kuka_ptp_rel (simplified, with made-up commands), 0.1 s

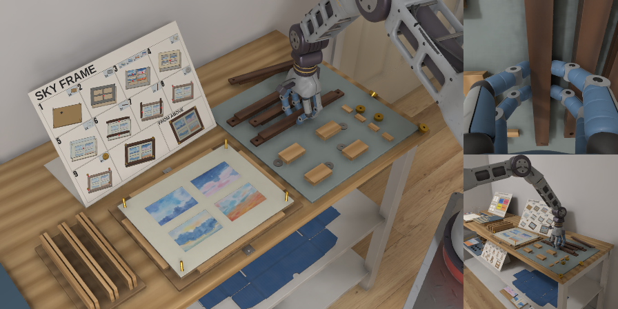R joints 37 70 72 1 38 -17, 726 -404 823, 1 0 -100, 94 -35 1, 19, tips 18 -17 145, 18 18 146, -18 18 146, -18 -18 145. Torso joints 560. Base. Camera 273 749 1919, 35 -60 -72, -86 -50 0

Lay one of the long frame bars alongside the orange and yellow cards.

PTP_REL {A1 -0.06, A2 -0.71, A3 0.52, A4 0.00, A5 0.18, A6 0.06}
GRIP(4.5)
